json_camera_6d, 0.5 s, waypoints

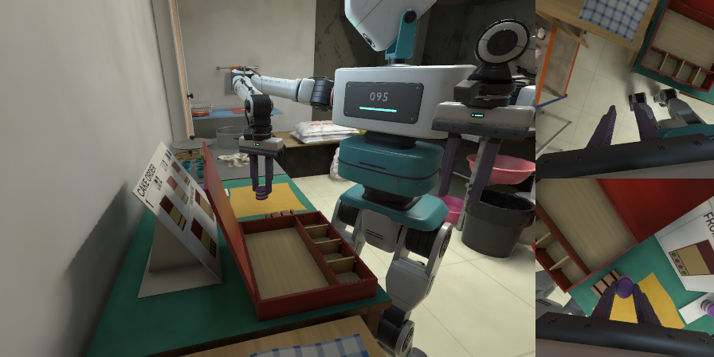R -18 31 862, 2 92 39, -88 -17 45, 37. L 368 29 516, 3 93 38, -69 -26 68, 40. Base. Camera 1260, -2 -93 -38
{"right": {"position": [-0.018, 0.031, 0.862], "rotation": [-0.483, 0.346, -0.805, -0.875, -0.174, 0.451], "gripper": 0.037}, "left": {"position": [0.368, 0.029, 0.516], "rotation": [-0.728, 0.277, -0.628, -0.686, -0.259, 0.680], "gripper": 0.040}, "base": [0.000, 0.000, 0.000]}

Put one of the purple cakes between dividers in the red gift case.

{"right": {"position": [0.108, 0.081, 0.716], "rotation": [-0.483, 0.342, -0.806, -0.875, -0.164, 0.455], "gripper": 0.034}, "left": {"position": [0.368, 0.029, 0.516], "rotation": [-0.728, 0.277, -0.628, -0.686, -0.261, 0.680], "gripper": 0.040}, "base": [0.000, 0.000, 0.000]}
